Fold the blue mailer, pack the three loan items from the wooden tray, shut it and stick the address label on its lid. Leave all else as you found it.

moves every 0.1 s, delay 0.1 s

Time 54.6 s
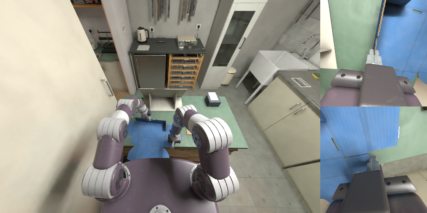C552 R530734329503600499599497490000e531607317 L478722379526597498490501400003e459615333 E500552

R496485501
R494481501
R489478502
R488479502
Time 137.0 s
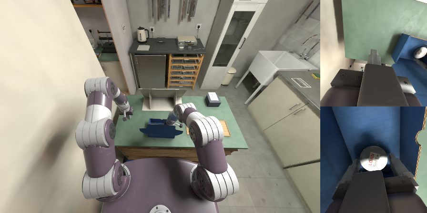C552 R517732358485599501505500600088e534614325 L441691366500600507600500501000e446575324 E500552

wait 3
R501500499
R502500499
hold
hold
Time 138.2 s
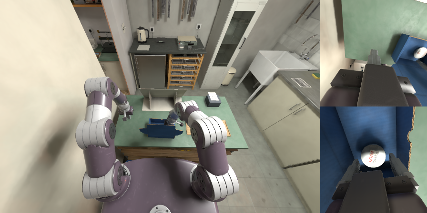C552 R518724358485599501506500600094e535606324 L441692366500600507600500501000e446575324 E500552

R529468502498511499500
R543483503497521497500
R550495505497525497500
R552500506498524497500
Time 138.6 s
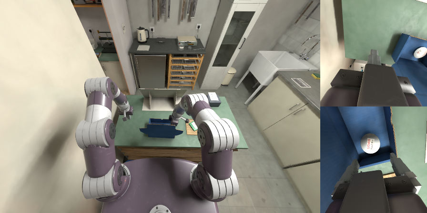C552 R528711360487599502521501598094e541594323 L441691366500600507600500501000e446575325 E500552

R553503504498524496500
R552503504498523496500
R551503504498523496500
R552502505498523496500
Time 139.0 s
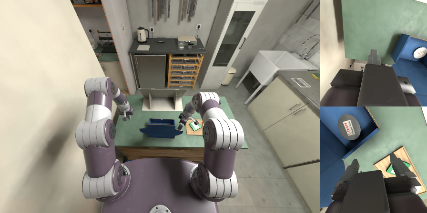C552 R549712362491600502553503585094e553594324 L441691366500600507600500501000e446575324 E500552

R552503504498523496500
R552503505498523496500
R549502505498522496500
R544502504499520496500
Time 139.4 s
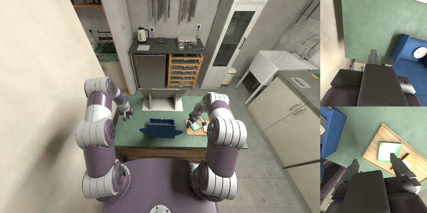C552 R570713365496600501577502563094e564597325 L441691366500600507600500501000e446575324 E500552

R530501502499514497500
R515500500500507498500
hold
R501499499500501499500
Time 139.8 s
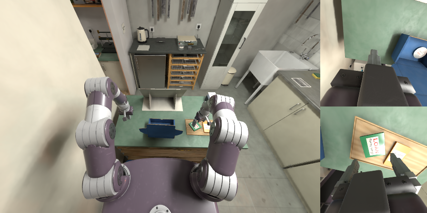C552 R582714366499600500589500546094e570600325 L441691366500600507600500501000e446575324 E500552

hold
hold
R498518505
R497535511500501500500
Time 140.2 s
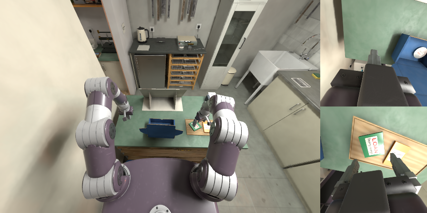C552 R583714366500600500589500545094e571600326 L441691366500600507600500501000e446575324 E500552

R497536509
R499527505501501500500
R499522501
R499518499
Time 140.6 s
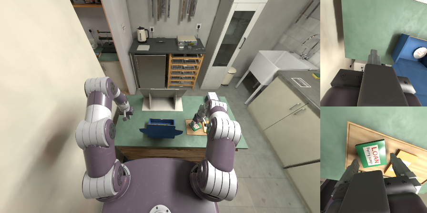C552 R582727370500600499590500544094e570614328 L441691366500600507600500501000e446575324 E500552

R499510498
R500503499
hold
R500499500500500500483
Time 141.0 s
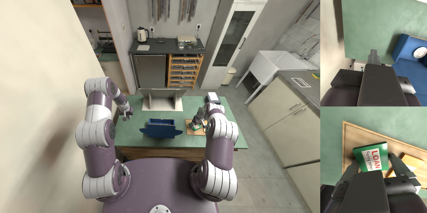C552 R582733370500600500590500544094e570619329 L441691366500600507600500501000e446575324 E500552

R500499499
hold
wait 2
R500499499500500500490
hold
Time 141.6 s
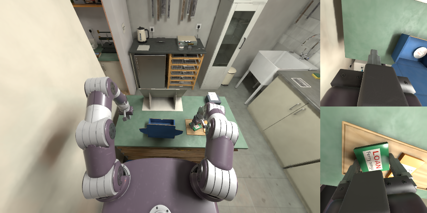C552 R582733370500600500590500544083e570619329 L441691366500600507600500501000e446575324 E500552

hold
R497479496
R492460494
R478457493
R463466493
